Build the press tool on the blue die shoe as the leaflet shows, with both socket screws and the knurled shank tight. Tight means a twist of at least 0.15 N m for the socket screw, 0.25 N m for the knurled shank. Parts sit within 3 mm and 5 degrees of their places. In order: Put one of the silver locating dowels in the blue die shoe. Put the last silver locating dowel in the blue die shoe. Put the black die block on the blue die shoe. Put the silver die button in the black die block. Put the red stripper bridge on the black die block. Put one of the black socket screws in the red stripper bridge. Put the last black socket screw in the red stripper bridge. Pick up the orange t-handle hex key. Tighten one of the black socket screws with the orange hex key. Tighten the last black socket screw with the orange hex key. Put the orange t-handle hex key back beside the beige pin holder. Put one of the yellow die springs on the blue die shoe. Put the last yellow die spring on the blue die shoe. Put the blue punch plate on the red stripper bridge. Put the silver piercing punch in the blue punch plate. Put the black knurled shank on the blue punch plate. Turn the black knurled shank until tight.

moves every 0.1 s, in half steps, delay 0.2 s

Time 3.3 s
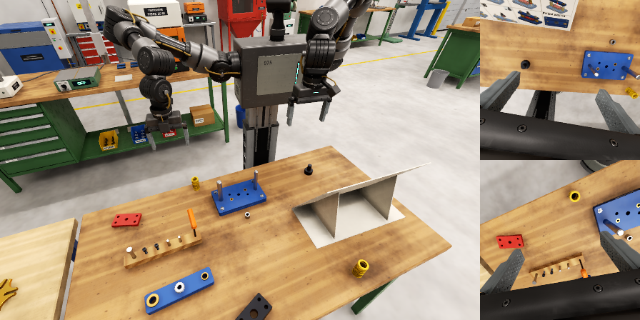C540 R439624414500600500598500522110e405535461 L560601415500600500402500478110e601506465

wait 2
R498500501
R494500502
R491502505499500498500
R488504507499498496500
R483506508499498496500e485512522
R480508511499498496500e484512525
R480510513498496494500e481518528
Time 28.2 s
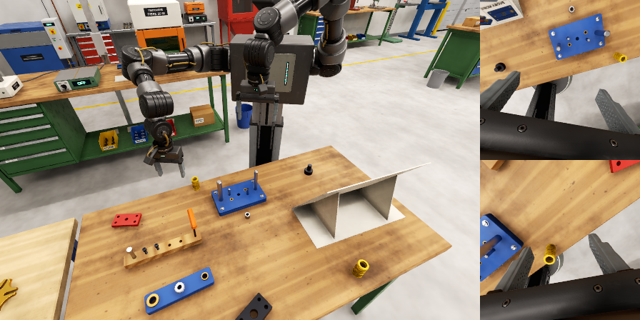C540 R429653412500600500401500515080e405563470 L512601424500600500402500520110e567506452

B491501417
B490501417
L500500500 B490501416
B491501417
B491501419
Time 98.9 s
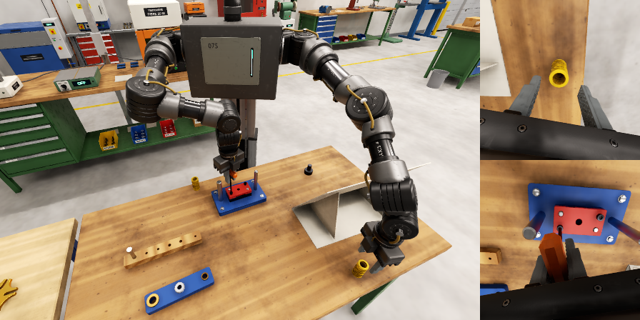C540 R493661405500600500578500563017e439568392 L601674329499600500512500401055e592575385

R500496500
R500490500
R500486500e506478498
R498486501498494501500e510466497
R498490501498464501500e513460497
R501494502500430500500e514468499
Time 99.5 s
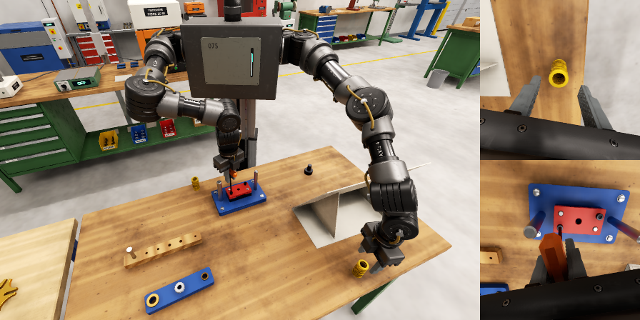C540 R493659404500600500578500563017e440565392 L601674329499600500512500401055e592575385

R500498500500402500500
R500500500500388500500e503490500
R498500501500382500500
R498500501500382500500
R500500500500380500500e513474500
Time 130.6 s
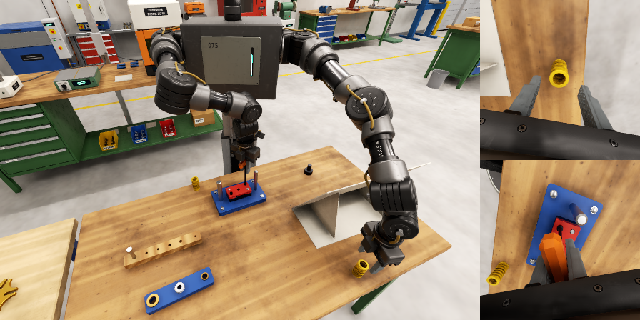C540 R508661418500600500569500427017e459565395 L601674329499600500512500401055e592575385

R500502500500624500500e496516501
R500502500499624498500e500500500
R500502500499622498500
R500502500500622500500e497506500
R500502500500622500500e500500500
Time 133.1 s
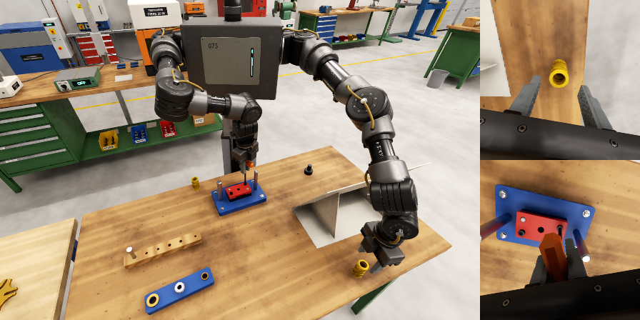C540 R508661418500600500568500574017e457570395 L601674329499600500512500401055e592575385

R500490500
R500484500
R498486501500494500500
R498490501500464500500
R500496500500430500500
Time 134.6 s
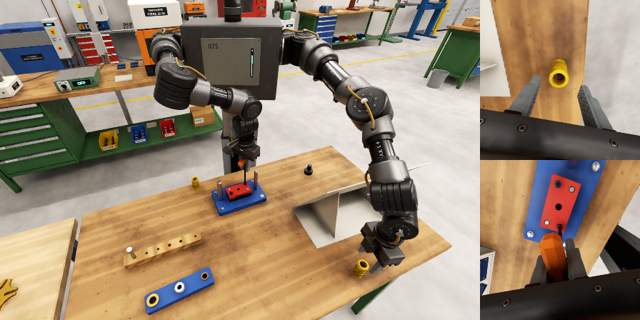C540 R508658418500600500410500543017e460560395 L601674329499600500512500401055e592575385

R500500500500380500500e497504500
R500498500500380500500e497506500
R498500501500380500500
R500500500500378500500e500500500
R500500500500378500500
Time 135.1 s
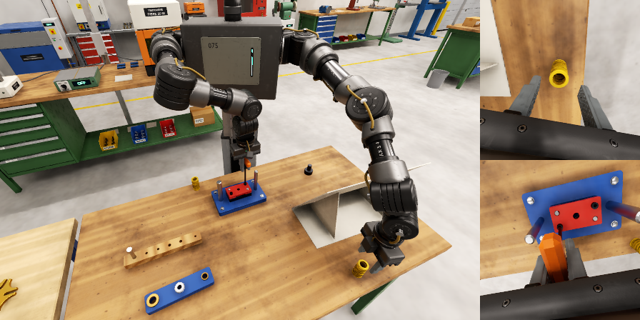C540 R508658418500600500417500444017e460560395 L601674329499600500512500401055e592575386

R498498501500380500500e500492500
R498498501499380498500e497502500
R498500501500378500500
R500500500500380500500e500500500
R500500500500378500500e497506500
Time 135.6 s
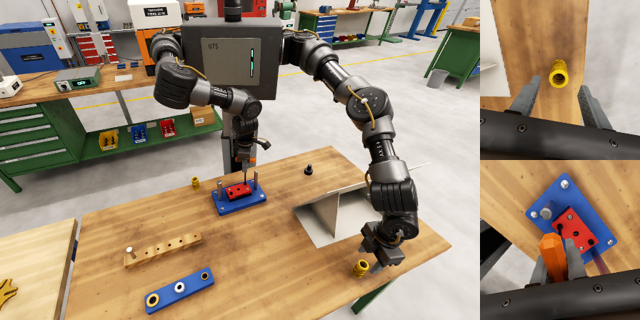C540 R508658418500600500508500400017e460560395 L601674329499600500512500401055e592575385

R500498500500378500500
R500498500500380500500e497500500
R500500500500390500500e497508500
R498502501500408500500
R500506500500442500500
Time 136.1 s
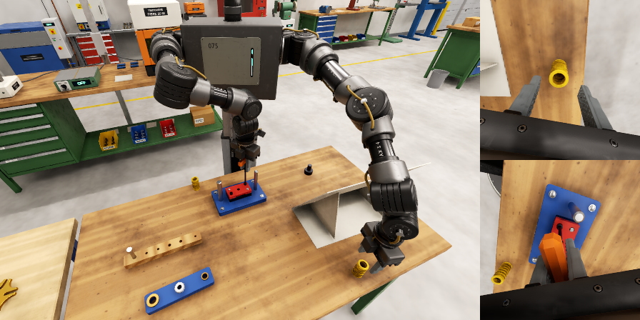C540 R508658418500600500589500455017e460560395 L601674329499600500512500401055e592575385

R500510500
R500512500500496500500
R498512501500506500500
R500510500500534500500
R500504500500568500500
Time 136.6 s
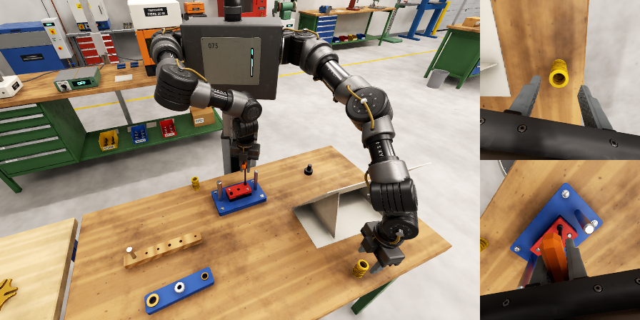C540 R508661418500600500597500478017e460562395 L601674329499600500512500401055e592575385

R500502500500598500500
R500502500500614500500e492518499
R500502500500622500500
R500502500499622498500
R500502500499624498500
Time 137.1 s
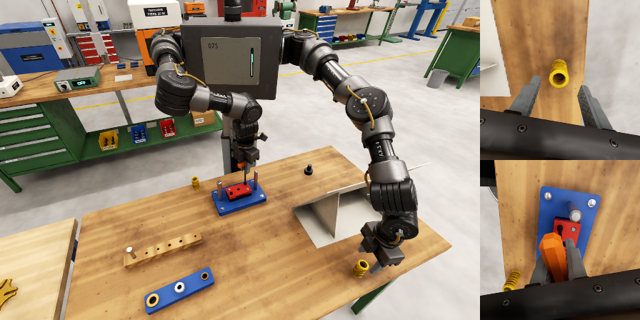C540 R508661418500600500552500415017e459566395 L601674329499600500512500401055e592575385

R500502500499624498500e497502500
R500502500500624500500
R500502500500620500500e497504500
R500502500500620500500e503498500
R500502500500622500500
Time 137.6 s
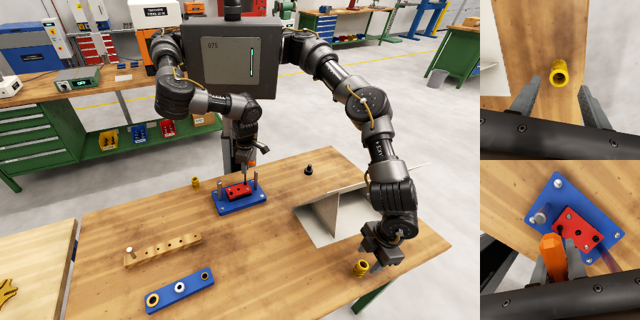C540 R508661418500600500452500412017e458569395 L601674329499600500512500401055e592575385

R500502500500622500500e497504500
R500502500500622500500e503496500
R500502500500622500500
R500502500500622500500e503496500
R499502498500620500500e503496500
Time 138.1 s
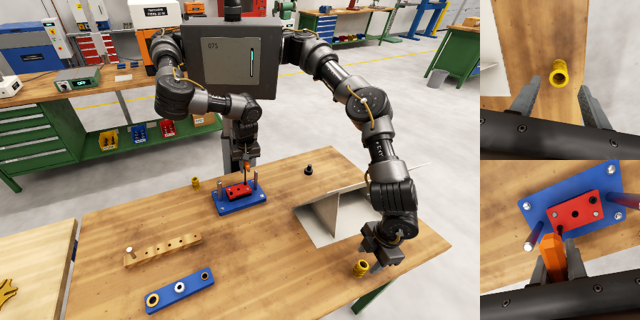C540 R508661418500600500400500499017e458568395 L601674329499600500512500401055e592575385

R499502498500622500500
R500502500500622500500e501506502
R499502498500620500500e503496500
R500502500500620500500
R500502500500622500500e503498500
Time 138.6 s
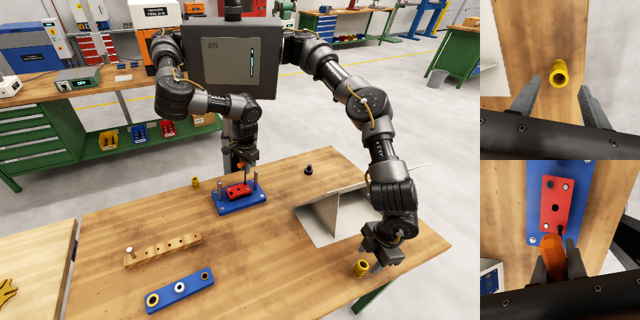C540 R508661418500600500448500586017e458568395 L601674329499600500512500401055e592575385

R500502500500622500500
R500502500500618500500e498510501
R500502500500608500500e498510501
R497502500500592500500
R498502501500558500500
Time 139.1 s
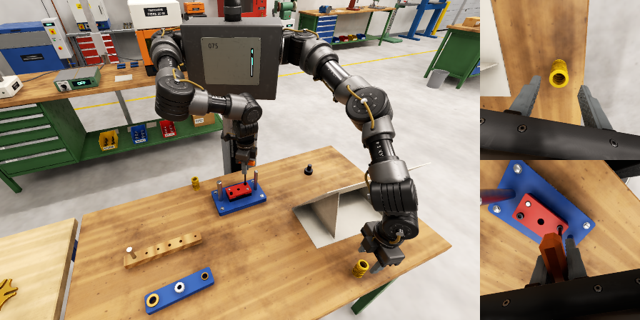C540 R508661418500600500546500589017e458569396 L601674329499600500512500401055e592575385

hold
hold
hold
R498496501
R498490501
R500484500e500482497
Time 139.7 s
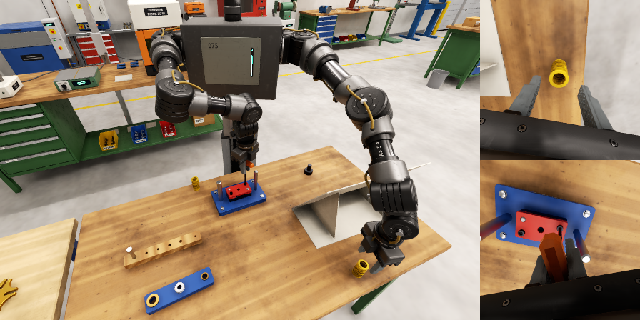C540 R508661418500600500567500574017e457570396 L601674329499600500512500401055e592575385

R500484500500494500500
R498490501500466500500
R500496500500432500500
R500500500500402500500
R500500500500386500500e507474499
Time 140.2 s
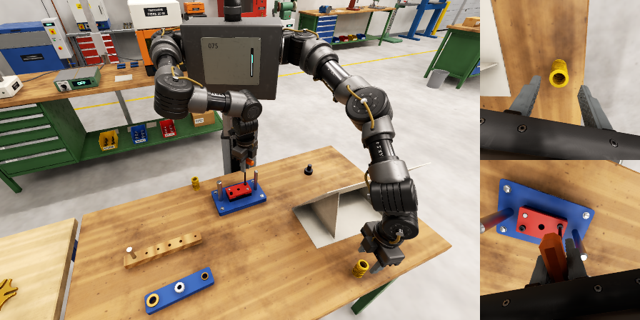C540 R508659418500600500549500587017e458567395 L601674329499600500512500401055e592575385

R500500500500382500500
R500498500500380500500
R498500501500380500500
R498498501500378500500e503490500
R498500501500380500500
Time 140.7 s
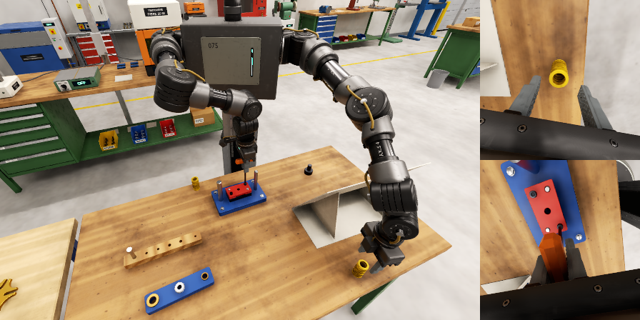C540 R508659418500600500452500588017e460561395 L601674329499600500512500401055e592575385

R500500500500378500500e500494500
R500500500500378500500e500504500
R500498500500378500500
R500498500499380498500e497504500
R500498500499378498500e497504500
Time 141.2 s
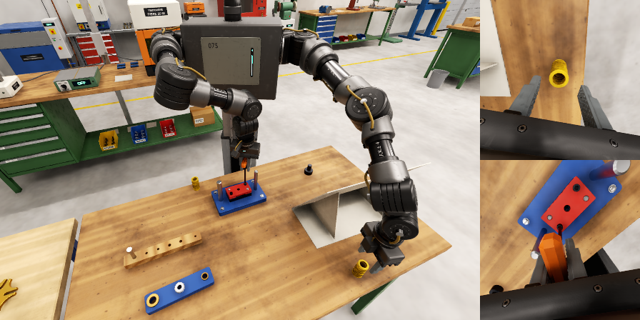C540 R508659418500600500400500503017e460561395 L601674329499600500512500401055e592575385

R498500501500380500500
R500500500500380500500e500500500
R500500500500380500500
R500500500500380500500e500498500
R500500500500378500500e497506500
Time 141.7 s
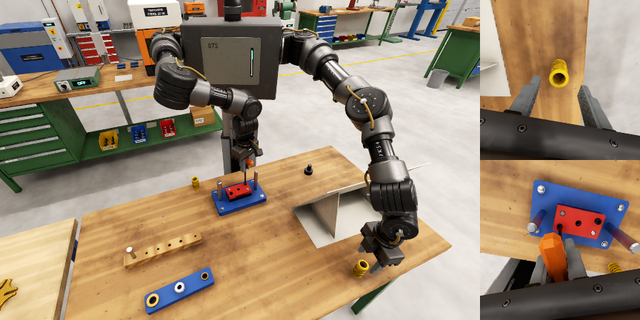C540 R508659418500600500448500415017e460560395 L601674329499600500512500401055e592575385

R498500501500380500500
R498500501500378500500e500494500
R498498501500378500500e500500500
R500498500500378500500
R500500500500382500500e497504500
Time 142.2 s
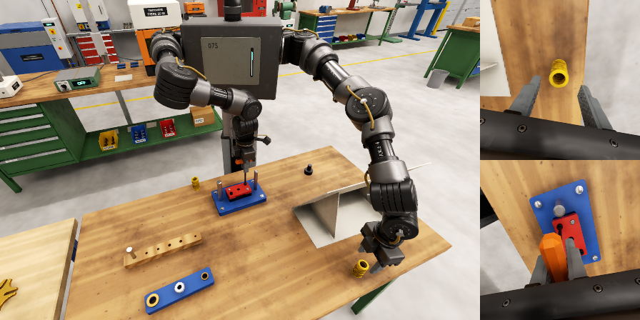C540 R508659418500600500548500412017e460560395 L601674329499600500512500401055e592575385

R500500500500392500500e497508500
R498500501500408500500
R500504500500442500500
R501510502500476500500
R500514500
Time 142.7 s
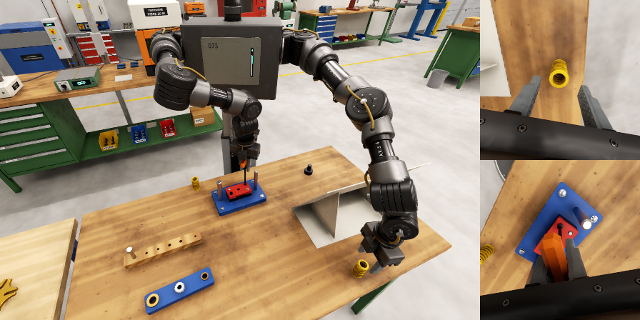C540 R508659418500600500597500477017e460560395 L601674329499600500512500401055e592575385

R500514500500504500500
R500510500500530500500
R498504501500562500500
R498502501500592500500
R500502500500610500500
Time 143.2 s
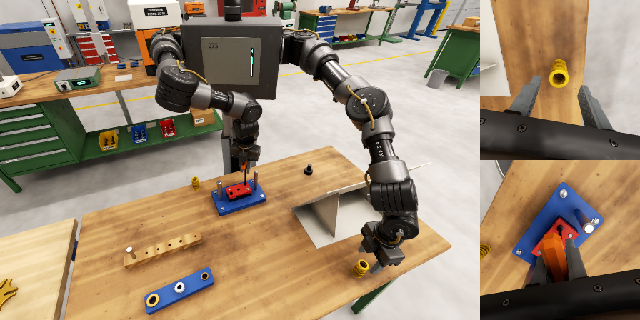C540 R508661418500600500592500460017e460563396 L601674329499600500512500401055e592575385

R500502500502620499500e489518499
R500502500500622500500
R500502500499624498500
R500502500499622498500e496514501
R500502500499622498500e500500500
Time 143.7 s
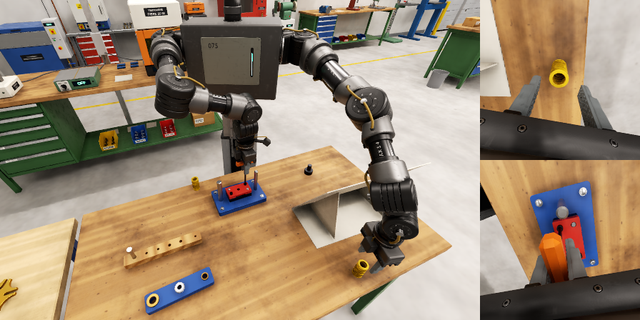C540 R508661418500600500516500401017e458568396 L601674329499600500512500401055e592575385

R500502500500622500500
R500502500500622500500e503496500
R500502500500622500500
R500502500500624500500e500500500
R500502500500622500500e503498500
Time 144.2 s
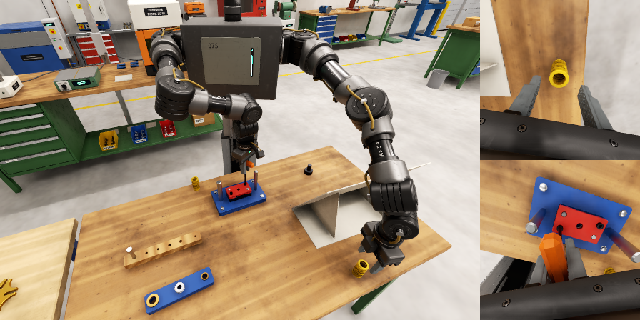C540 R508661418500600500423500437017e458568395 L601674329499600500512500401055e592575385

R499502498500620500500
R500502500500622500500e494508499
R499502498500622500500e503496500
R500502500500622500500
R500502500498620501500e503498500
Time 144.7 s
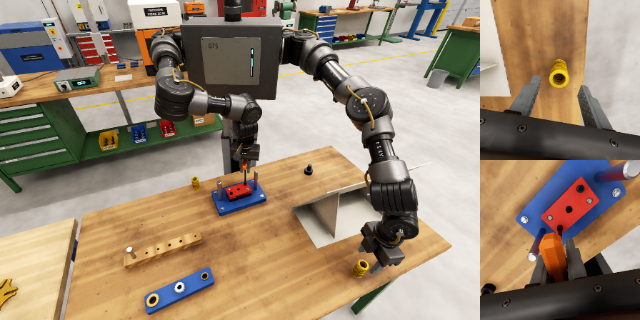C540 R508661418500600501407500536017e458569395 L601674329499600500512500401055e592575386

R500502500500622500500e503496500
R499502498500622500500
R499502498500618500500e503496500
R499502498500606500500
R500502500500588500500
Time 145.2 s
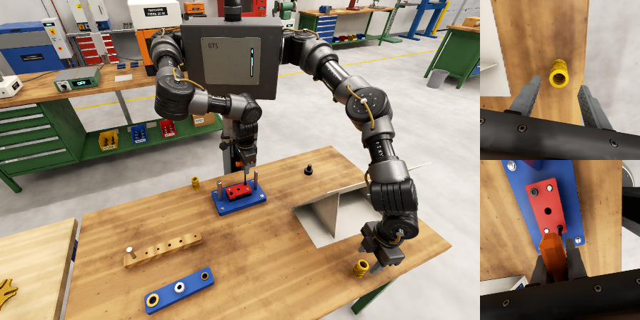C540 R508661418500600500484500599017e458568395 L601674329499600500512500401055e592575385

R498502501500574500500e498512501
R500502500500562500500
R498502501500540500500
hold
hold
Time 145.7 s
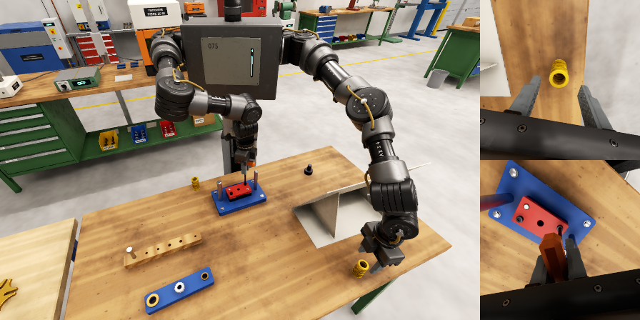C540 R508661418500600500542500591017e457570396 L601674329499600500512500401055e592575386

hold
R500502500500494500500
R500500500500490500500
R498496501500490500500
R498490501
R500478500e503472498
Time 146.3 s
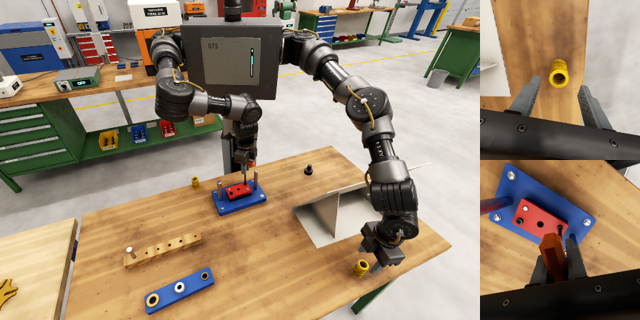C540 R508661418500600500540500592017e457570395 L601674329499600500512500401055e592575385

R499468498501498502500e508450497
R494460492500492500500e502444496
R485460484500478500500
R464472457500450500500
R441492432500420500500
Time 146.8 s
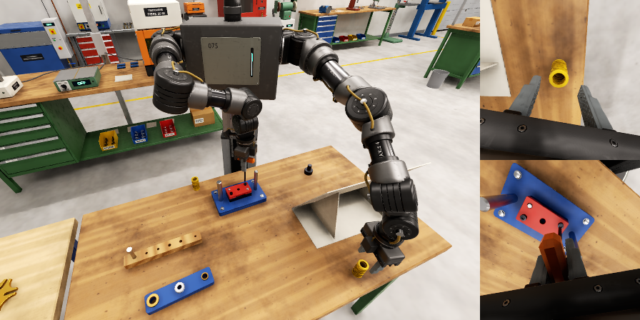C540 R508655417500600500535500594017e457560394 L601674329499600500512500401055e591575385

R425510411500400500500e415488486
R417522405500390500500e414490489
R416528400500386500500
R418526402500384500500
R419528404499384498500
